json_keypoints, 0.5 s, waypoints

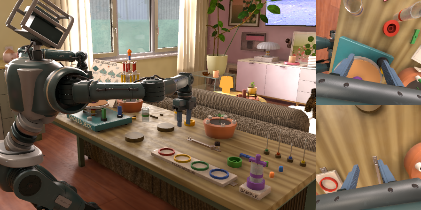R 544 -361 86, 0 1 -100, 100 -4 0, 48. L 410 308 142, 0 0 -100, 99 13 0, 70. Base. Camera -528 -1317 562, 66 70 -26, 73 -69 0
{"right": {"points": [543.2, -362.3, 206.3, 510.0, -360.2, 86.2, 577.5, -362.8, 86.5]}, "left": {"points": [410.1, 308.6, 261.7, 455.0, 314.0, 141.7, 365.5, 302.6, 141.6]}, "base": [0.0, 0.0, 0.000]}

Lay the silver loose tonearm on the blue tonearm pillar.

{"right": {"points": [559.0, -479.9, 178.3, 526.0, -478.3, 58.1, 593.5, -480.9, 58.5]}, "left": {"points": [410.2, 308.6, 261.5, 455.0, 314.0, 141.5, 365.5, 302.7, 141.5]}, "base": [0.3, -0.1, 0.000]}
